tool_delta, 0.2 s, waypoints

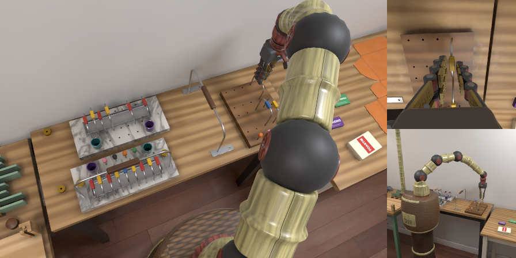R 366 893 703, 0 100 0, 91 0 41, 18. Base. Camera 1005, 9 89 45, 99 -10 0

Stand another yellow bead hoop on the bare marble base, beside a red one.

R502501522500500501482 B501500500
